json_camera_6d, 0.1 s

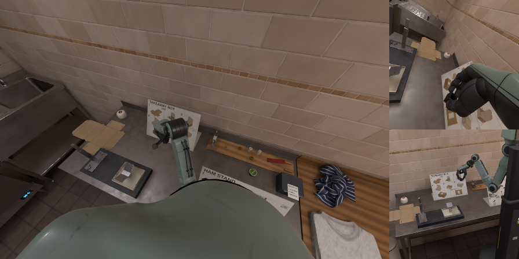R -171 49 722, -6 56 83, -60 -68 42, 19, tips 20 35 149, 31 75 149, 7 72 150, -14 52 67. Base. Head 24 53. Camera 898, 0 -60 -80
{"arm": {"position": [-0.171, 0.049, 0.722], "rotation": [-0.797, 0.470, -0.379, -0.601, -0.683, 0.416], "gripper": 0.019, "thumb": [0.020, 0.035, 0.149], "index": [0.031, 0.075, 0.149], "middle": [0.007, 0.072, 0.150], "ring": [-0.014, 0.052, 0.067]}, "base": [0.000, 0.000, 0.000], "head": [0.418, 0.925]}

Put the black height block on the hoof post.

{"arm": {"position": [-0.227, 0.048, 0.721], "rotation": [-0.753, 0.510, -0.416, -0.655, -0.644, 0.395], "gripper": 0.005, "thumb": [0.023, 0.070, 0.135], "index": [0.029, 0.059, 0.143], "middle": [0.007, 0.055, 0.142], "ring": [-0.014, 0.052, 0.067]}, "base": [0.000, 0.000, 0.000], "head": [0.418, 0.925]}
